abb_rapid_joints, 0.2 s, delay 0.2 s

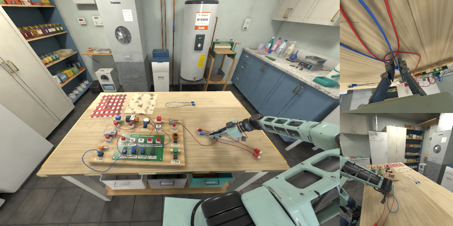R joints 72 66 52 97 -9 48 -104, 496 -125 23, 18 65 -74, -96 28 0, 14. Torso joints 412. Base. Camera 3 140 674, 73 5 -68, 6 -100 0
MoveAbsJ [72.4,66.3,51.8,96.9,-9.5,48.5,-103.6], vmax, fine, tool0;
g_MoveTo 14.0;
Set_torso [412.2];
Set_base [0.0,0.0,0.0];

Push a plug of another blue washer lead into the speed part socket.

MoveAbsJ [72.4,66.2,51.8,96.9,-9.5,48.5,-103.5], vmax, fine, tool0;
g_MoveTo 0.0;
Set_base [0.1,0.1,0.0];
